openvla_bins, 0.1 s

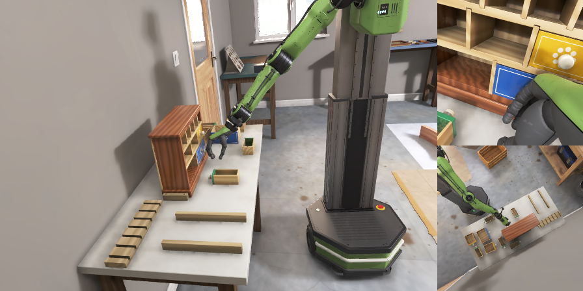R -9 49 1317, -3 100 7, -98 -5 17, 20, tips 15 29 125, 21 64 125, 4 64 125, -12 65 122. Base. Camera 663, -11 -90 -42

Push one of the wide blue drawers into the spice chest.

128 128 128 128 128 129 52 128 128 128 128 128 128 128 128 128 128 128 128 128 128 128
